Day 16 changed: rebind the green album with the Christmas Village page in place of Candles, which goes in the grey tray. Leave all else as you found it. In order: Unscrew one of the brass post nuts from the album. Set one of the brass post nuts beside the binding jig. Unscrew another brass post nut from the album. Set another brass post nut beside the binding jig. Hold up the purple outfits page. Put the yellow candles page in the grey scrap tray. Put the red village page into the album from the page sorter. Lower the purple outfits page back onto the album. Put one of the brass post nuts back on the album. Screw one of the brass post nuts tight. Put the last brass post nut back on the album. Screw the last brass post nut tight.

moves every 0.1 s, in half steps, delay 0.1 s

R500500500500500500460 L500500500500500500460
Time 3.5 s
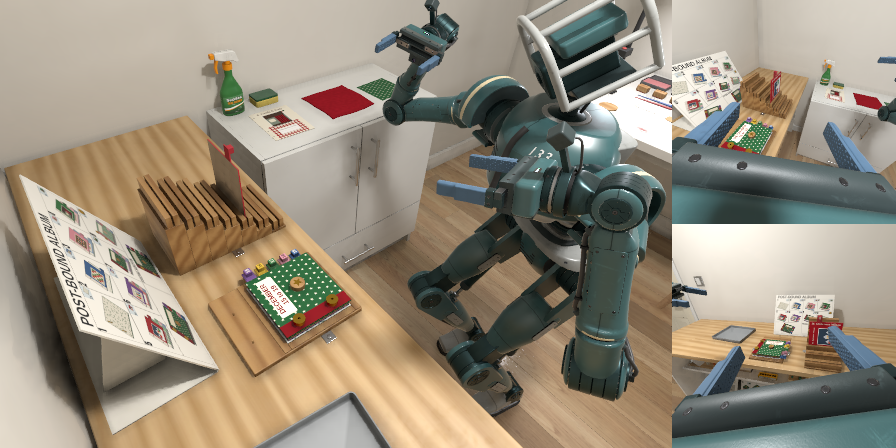C542 R538595504437506423423482562110e554661570 L547595391422523558562513578110e605654342

R494498491501498496460 L489502511502498494460
R489496474501496488460 L473506529504496485460
R482494458503494482460 L457512550505492474460
R476496446504494478460 L447516565504486465460
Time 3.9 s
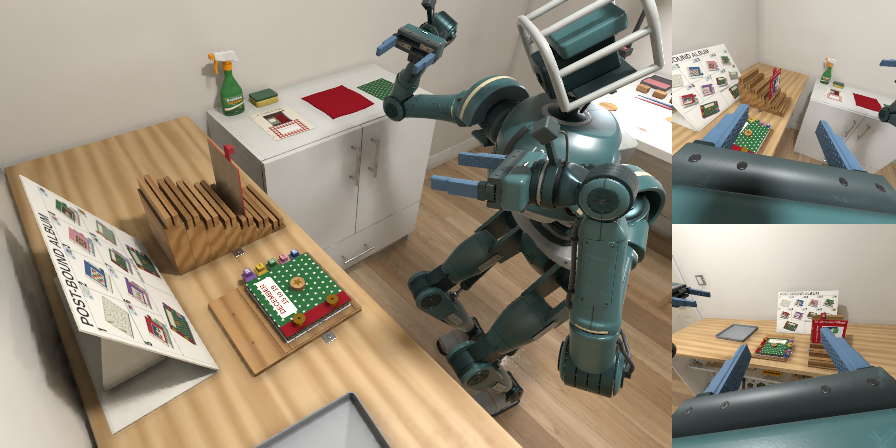C542 R536594500439511422421486560087e554658572 L543596395423528557561507579084e603652342

R472498441507496475460e491426516 L444516576501480466460e430440532
R471502440509500474460e475424496 L446518577497472468465
R468506443513506477464e457432470 L448520571495466471500
R467508447514510478500 L451520564493462477500
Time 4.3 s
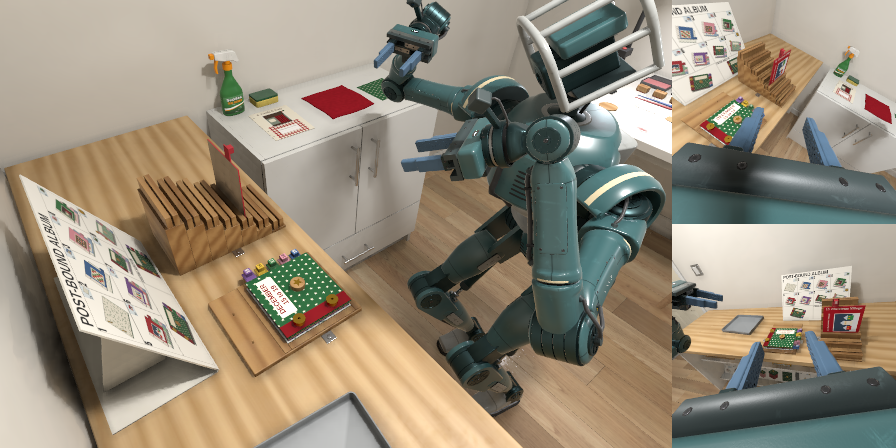C542 R530594488443526422419497559051e552643574 L532600411424547544547494588048e590640348

R462510454514514478500 L456516557491456483500e452424549
R459514461515520481500 L462512546489454491500e470418540
R458516473515526484500 L471506528490460497500e488424526
R453518482515530484500 L481504515492470501500e494446518
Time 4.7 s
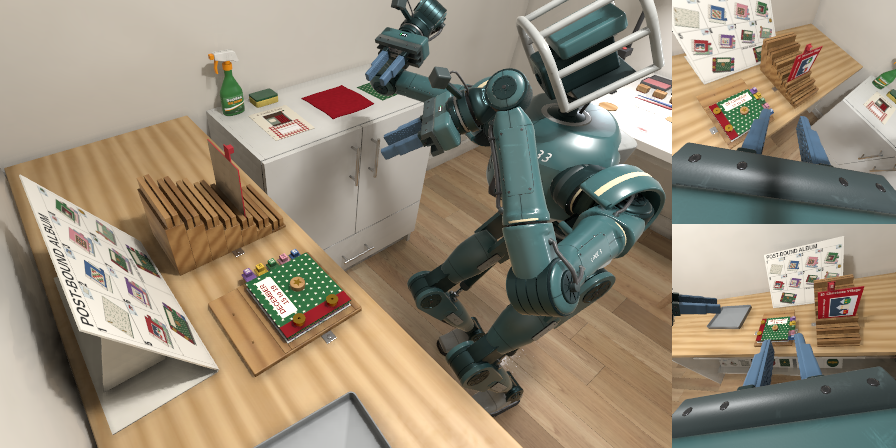C542 R521597479439543433427503568028e541632563 L523603422420558515516497599036e580624358

R446518494514534485500 L489502504496482502500
R442516506513538490500e493462482 L496500502
R449512514510534493500e502462494
R464506518508526496500e504472501
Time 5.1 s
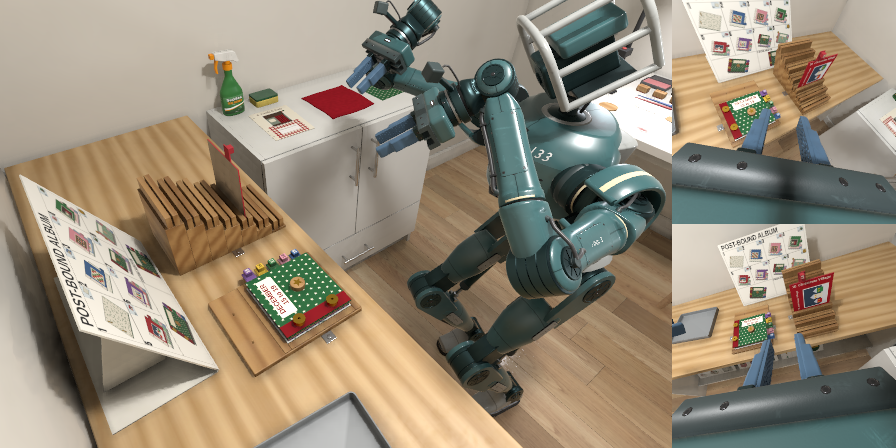C542 R510601478430555455447501585028e537624555 L521604423418557504505500600036e579617361

R480504513504516498500e505482504
R491502506
hold
hold
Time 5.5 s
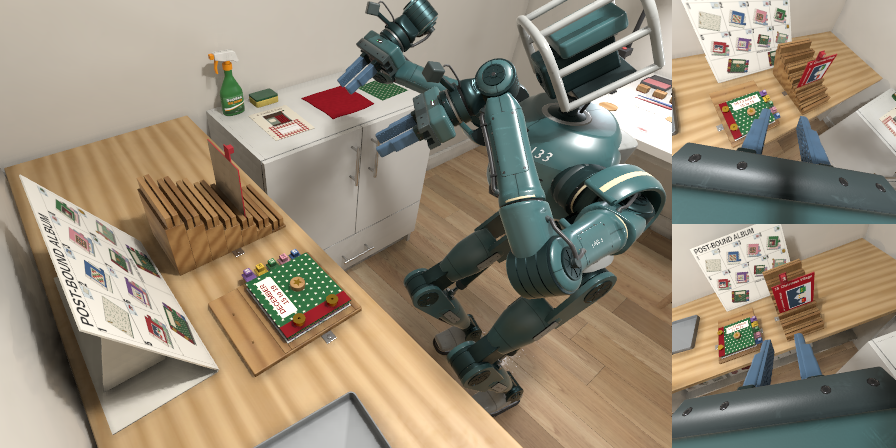C542 R506601480427557463455500589028e538620556 L521603423418557505505500600036e579617361

hold
B505500505
B517500518
B533501535
B547503549
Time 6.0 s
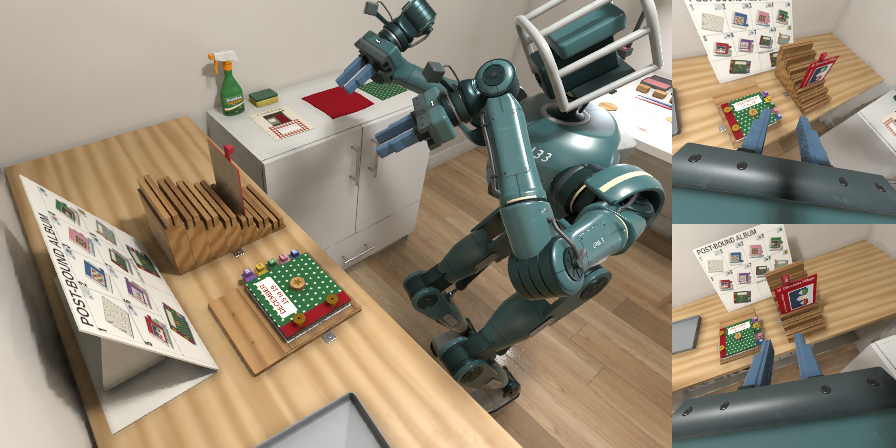C542 R504601477427557461453500588028e534620553 L520603420418557503503500600036e578617359

B553504555
B551503553
B544502546
B530501532
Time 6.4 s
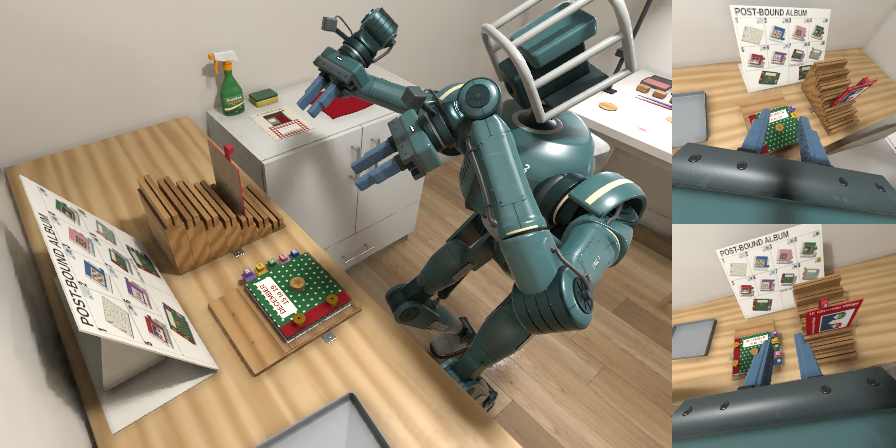C542 R483602449434557451440500580028e502620529 L508604395419557491488500599036e576617344

B514501515
hold
hold
hold
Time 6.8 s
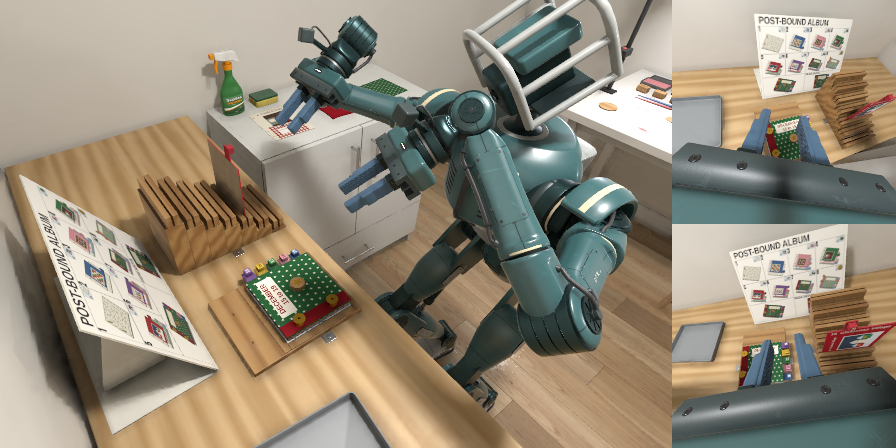C542 R477602437437557447436500577028e491620518 L505604385419557486482500598036e576617338

hold
hold
hold
R495520496500494500500 L499518502480516490500
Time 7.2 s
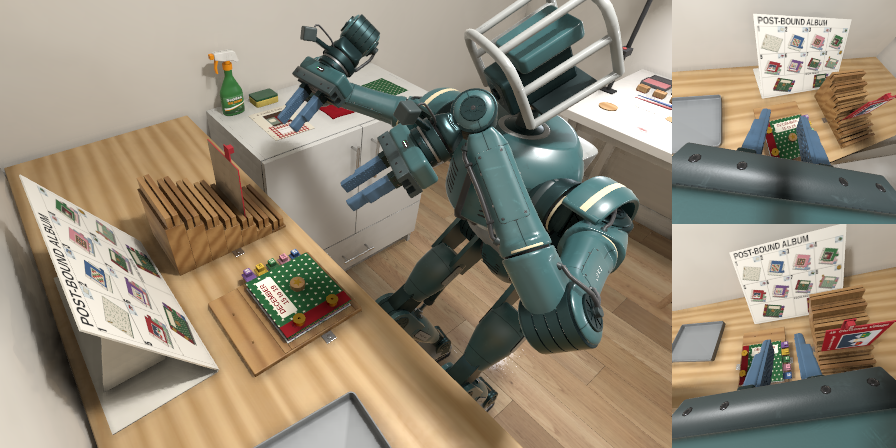C542 R478601438437557447436500577028e492620519 L505603385419557486482500598036e576617338

R492540494500490500500 L496536502461532478500
R488550493500488500500 L495552504446548469500
R488550493500486500500 L494562505435562463500
R488552493500486500500 L494566505435570460500
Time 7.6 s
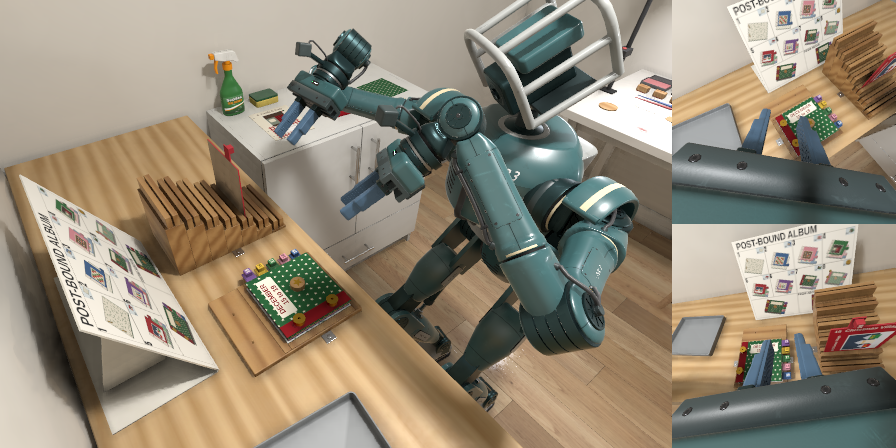C542 R476609436441557443430500572028e492625522 L504612386427567487512530595036e576617338

R489554494500486500500 L495566506438574460500
R489554494500486500500 L495568506441578462500
R488552493500488500500 L495566506445580463500
R488552493500488500500 L495566506448584463500
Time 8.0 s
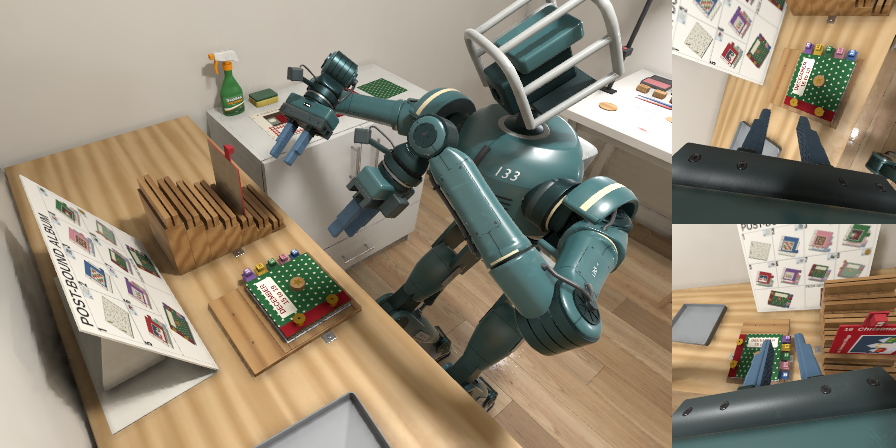C542 R473621435447557437423500564028e494633529 L503626387442581490566554552036e575617339

R488552493500486500500 L496566505452588464500
R490552493498486499500 L496566505460590464500
R488552493498486499500 L496566505464592465500
R488552493500486500500 L495564506468594466500
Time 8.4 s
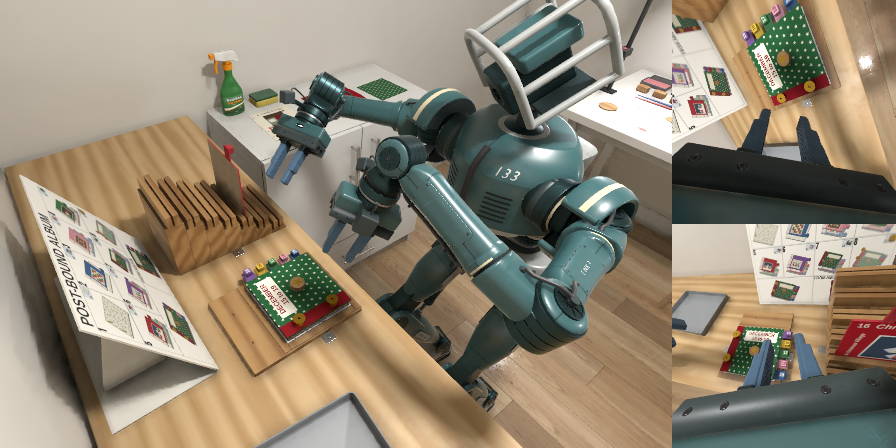C542 R470632433453557432418500557028e497639534 L502640388460592493591538482036e572619341

R489552494500486500500 L495562506473596469500
R489552494500488500500 L496562505479596469500
R489552494500488500500 L496564505483598469500
R489548494500488500500 L496562505487600470500
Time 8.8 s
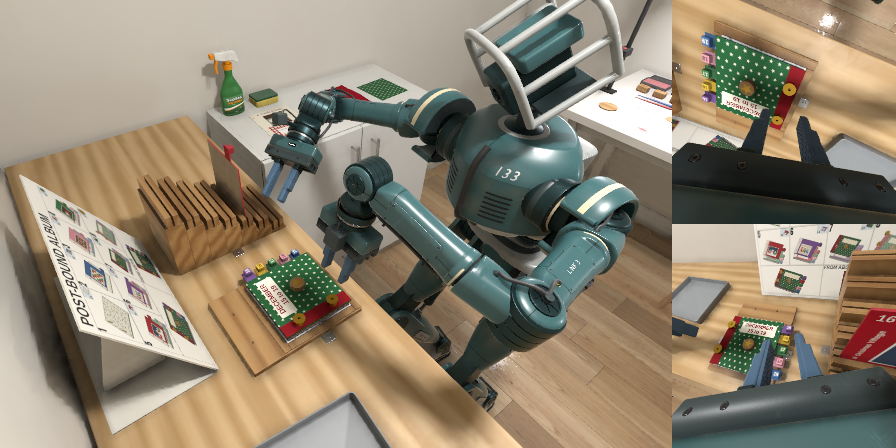C542 R468643432460557428412500548028e500643538 L501654389480598497560510421036e568623344

R491540496500490500500 L498560506493596472500e479512521
R495524496500494500500 L498548506497580478500e483506519
L498534503501558486500e486506515
L499518502500530493500
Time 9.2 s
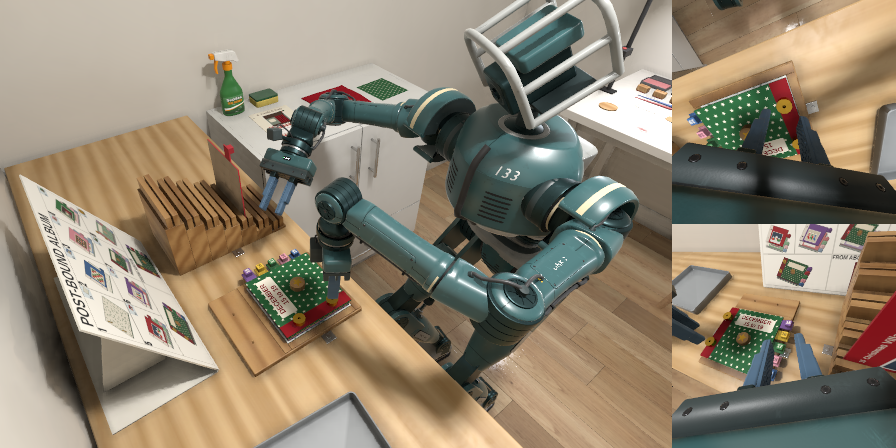C542 R466650431465557426410500543028e501646540 L501665390498600500502500400036e563626349

R500500500
L500500500500502500500
hold
hold
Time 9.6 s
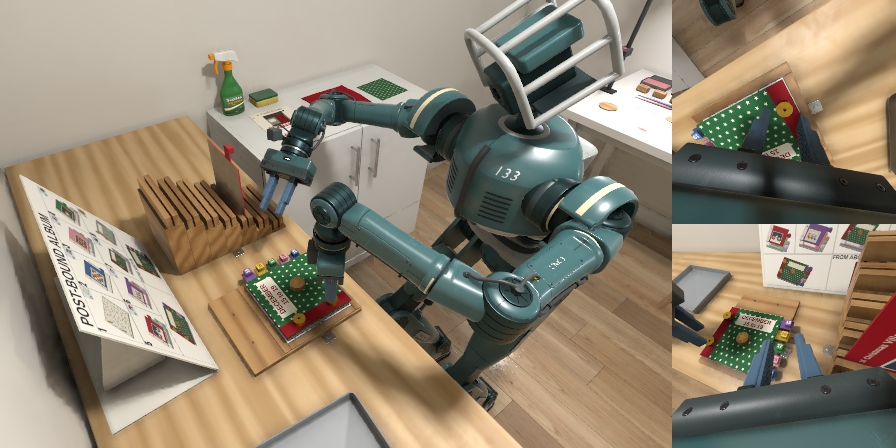C542 R466650431465557426410500543028e501646540 L501667390500600500493500400036e562626350

L500510500500510500500
L500522500500522500500
L501530498500528500500
L501530498499530502500
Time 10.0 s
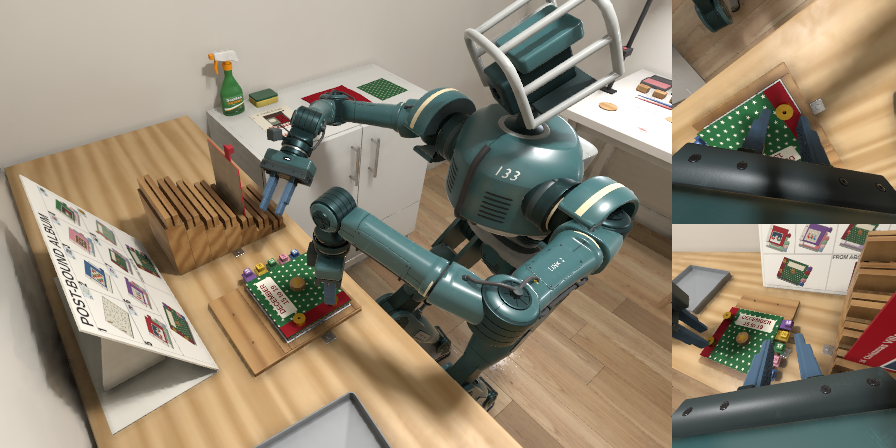C542 R466650431465557426410500543028e501646540 L501670390500600500483500401036e563628349

L500530500499528502500
L500526500500524500485
L500514500500514500500
hold
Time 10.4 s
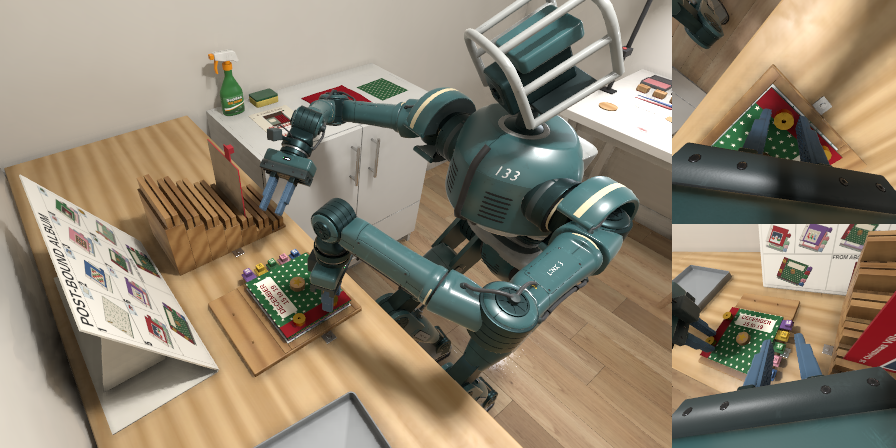C542 R466650431464557426410500543028e501646540 L501676390500600500465500406029e563631349

L500500500500500500500
L500500500500492500500
L500500500500452500495
L500500500500408500500
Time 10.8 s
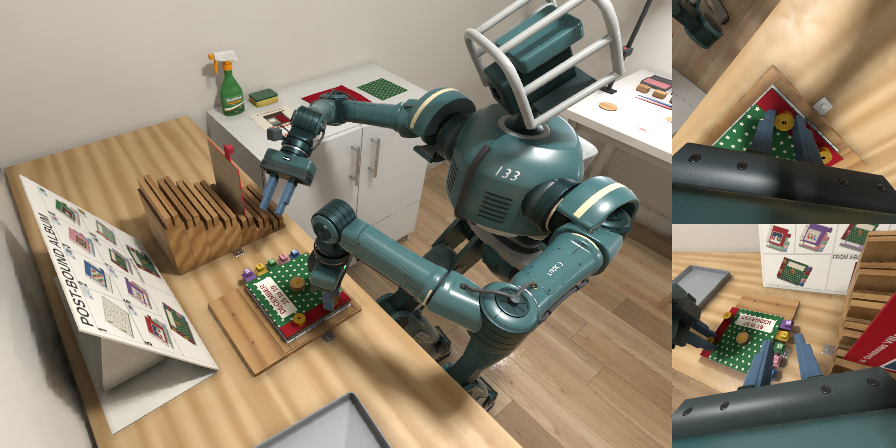C542 R466650431464557426410500543028e501646540 L501676390500600500469500405024e563631349

L500500500500384500500
L500500500500382500500
L500500500500382500500
L500500500500380500500
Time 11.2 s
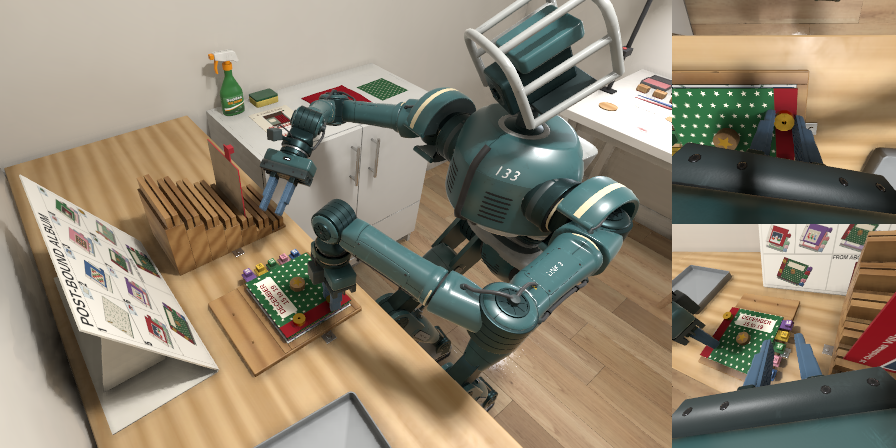C542 R466650431464557426410500543028e501646540 L501676390500600500549500413024e563631349

L500500500501380498500
L500500500501380498500
L499500502500380500500
L499500502500380500500
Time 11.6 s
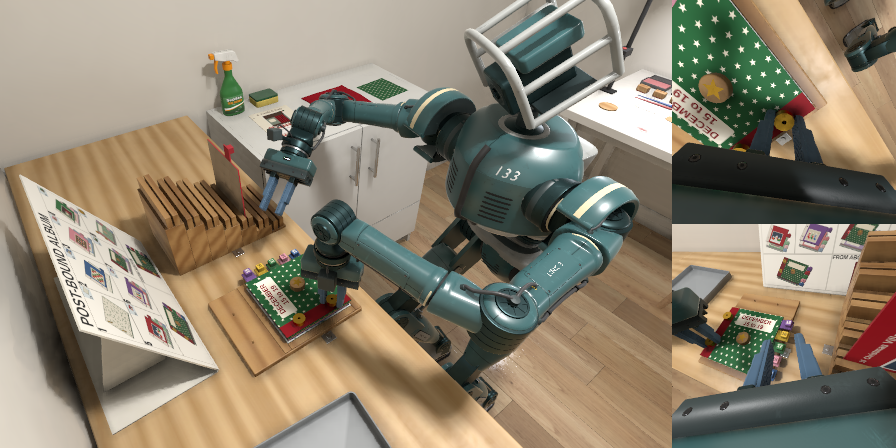C542 R466650431464557426410499543028e501646540 L501676389500600500599500483024e563631349

L499500502500380500500
L500500500500380500500
L500500500500382500500
L498500499500380500500
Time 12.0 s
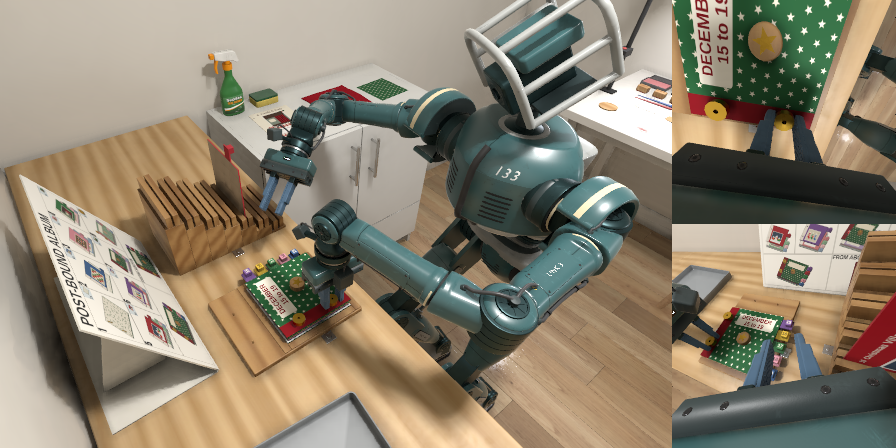C542 R466650431464557426410500543028e501646540 L501676390500600500576500565024e563631349

L498500499500382500500
L498500499500380500500
L498500499500380500500
L498500499500378500500
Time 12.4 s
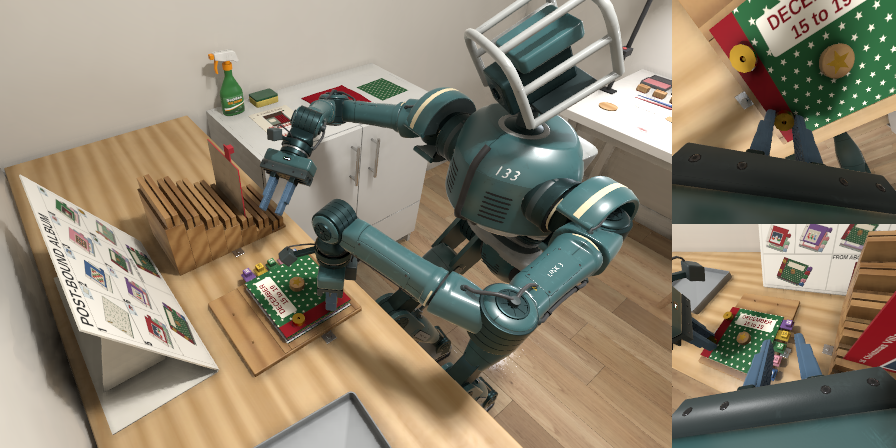C542 R466650431464557426410499543028e501646540 L501676390500600500499500600024e563632349

L498500499500380500500
L498500499500380500500
L498500499501382498500
L500500497501382498500
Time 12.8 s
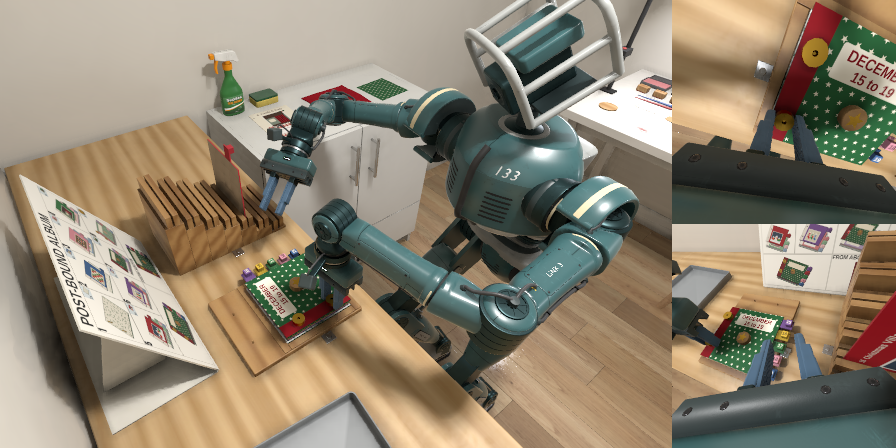C542 R466650431464557426410500543028e501646540 L501676390500600500422500562024e563632349

L500500497498380499500
L500500497498380499500
L500498497498380499500
L500498497500388500510
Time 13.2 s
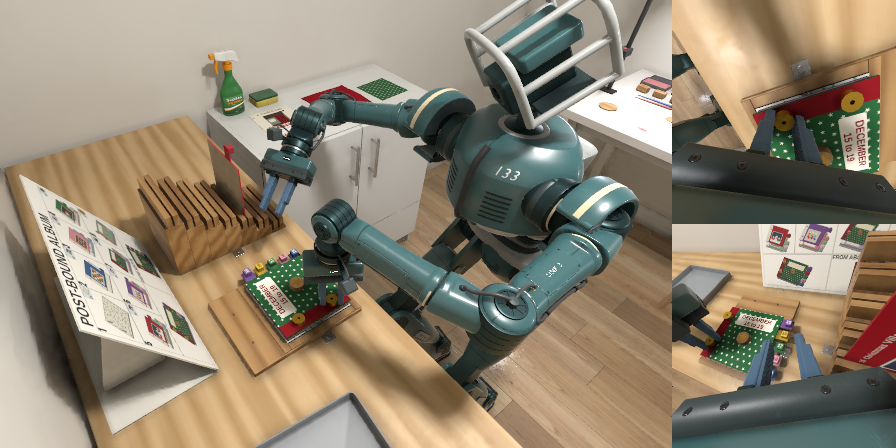C542 R466650431464557426410500543028e501646540 L501676390500600500402500480024e563632349

L501498498500428500509
L501500498500472500500
hold
hold
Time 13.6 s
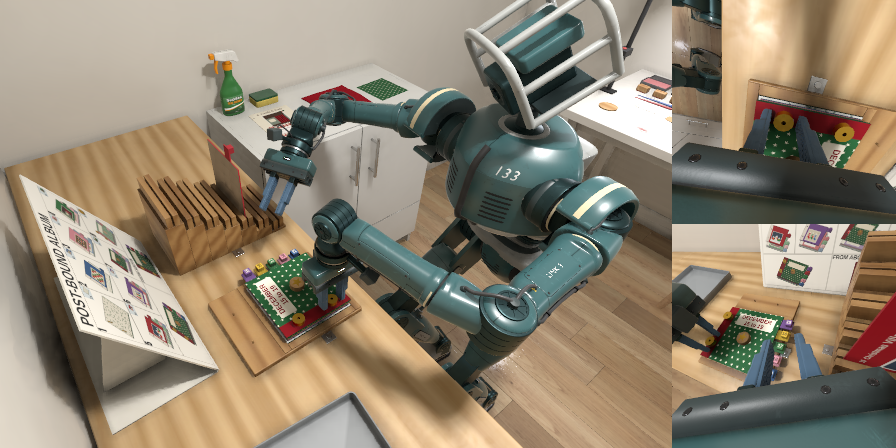C542 R466650431465557426410500543028e501646540 L501675389499600500420499440033e563632349

hold
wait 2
L500500503500548500500
L500500503500596500500
L500500500500618500500
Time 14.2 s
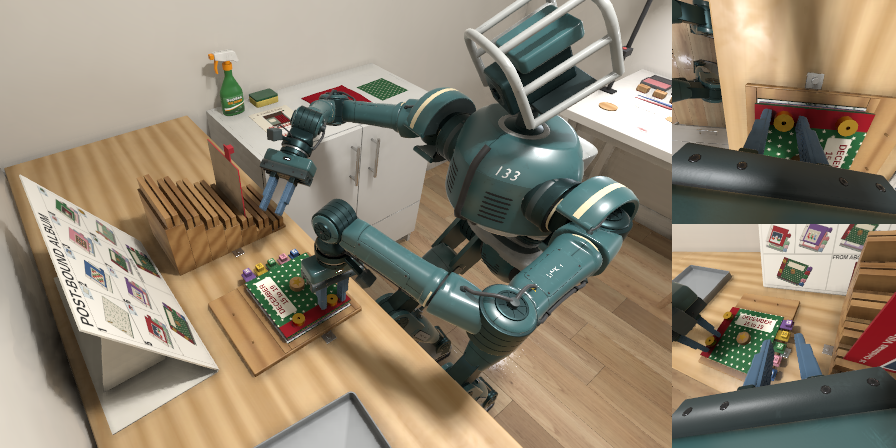C542 R466650431464557426410500543028e501646540 L501676390500600500408500461033e563632349

L498500499500620500500
L500500500500620500500
L500500500500620500500
L500500500499618502500
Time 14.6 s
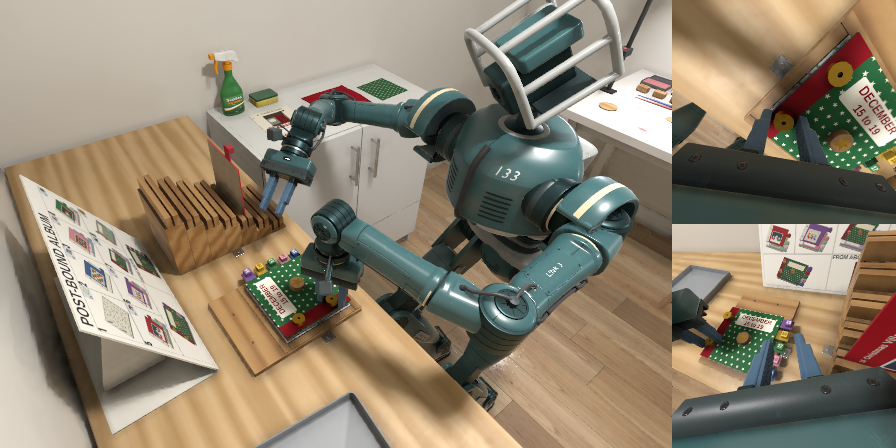C542 R466650431464557426410500543028e501646540 L501676390500600500411500546033e563632349

L500500500499618502500
L500500500500620500500
L500502500500620500500
L500502500500618500500
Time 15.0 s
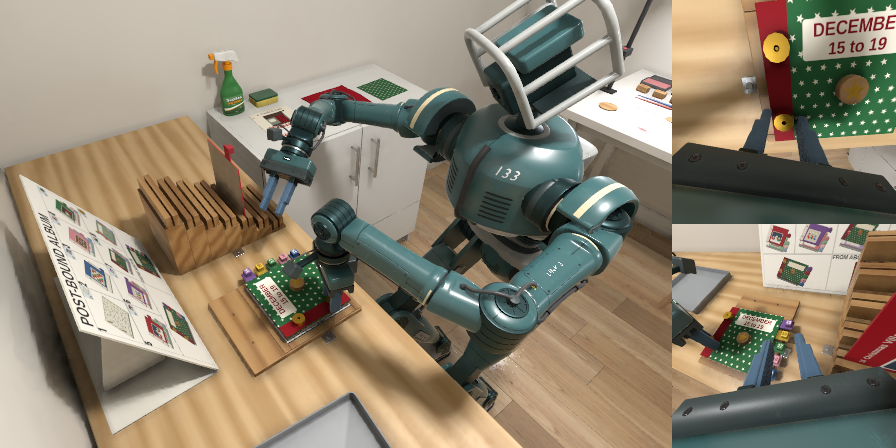C542 R466650431464557426410500543028e501646540 L501676390500600500478500598033e563631349

L501500498500618500500
L500500500500620500500
L500500500502620501500
L500500500502620501500
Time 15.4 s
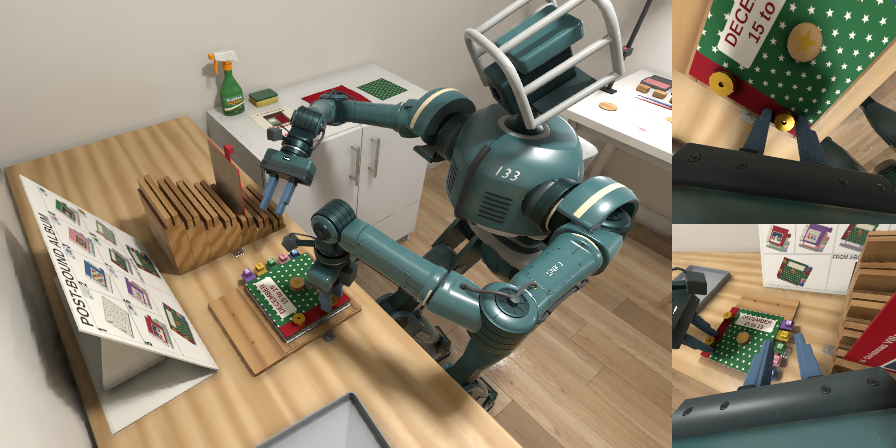C542 R466650431464557426410500543028e501646540 L501676390500600500561500579033e563631349

L500500500500620500500
L500500500500620500500
L500500500500618500500
L500500500500618500500
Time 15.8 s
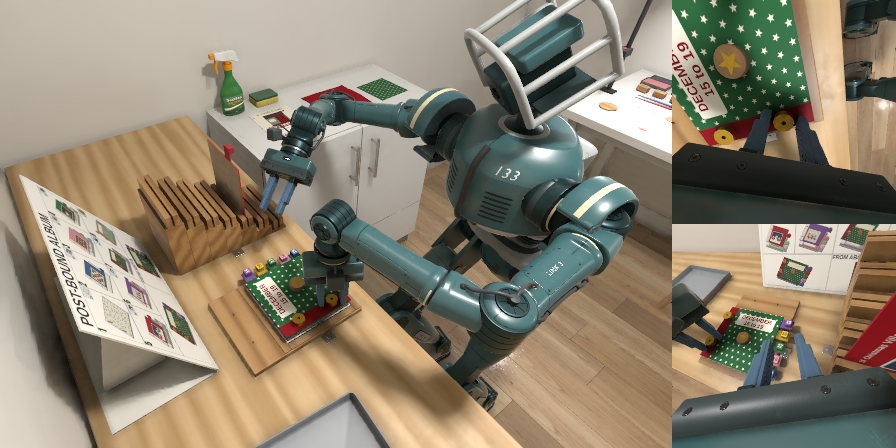C542 R466650431464557426410500543028e501646540 L501676390500600500600500503033e563631349

L500500500500620500500
L500500500500620500500
L500500500502620501500
L500500500502618501500
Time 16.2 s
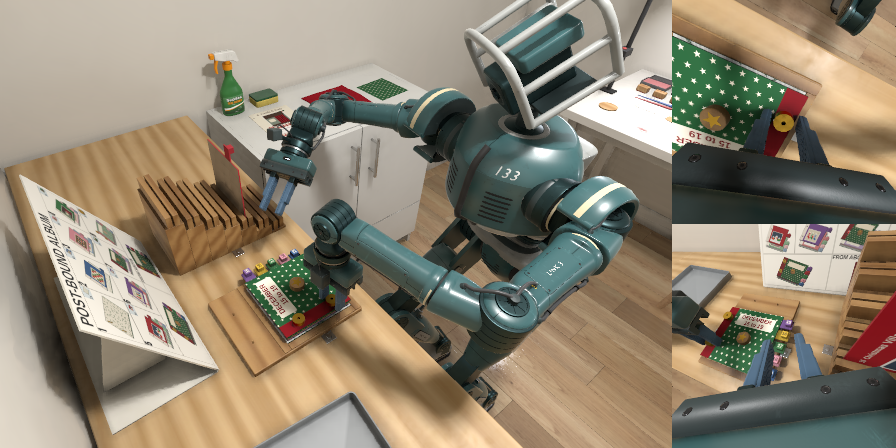C542 R466650431464557426410500543028e501646540 L501676390500600500566500425033e563631349

L500500500500618500500
L500502500499618502500
L500500500499612502488
L500500500500572500500
